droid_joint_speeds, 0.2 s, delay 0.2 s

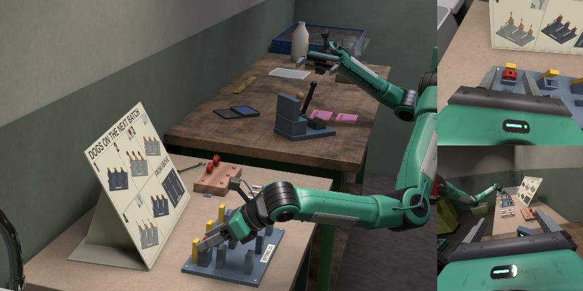R joints 48 23 -32 93 -62 71 -58, 591 -9 296, -19 98 -7, 98 19 7, 110. L joints -11 51 60 65 -111 64 -46, 373 939 72, 75 25 -61, 29 -96 -3, 58. Torso joints 654. Base. Camera -426 2154 812, 51 -79 -33, -83 -56 6

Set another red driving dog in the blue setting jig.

[0.01, 0.00, 0.00, 0.00, 0.00, 0.00, 0.00, 0.00, -0.03, 0.05, 0.08, 0.35, -0.13, 0.21, 0.37, 0.47, -0.003, 0.000, 0.000, 0.00]
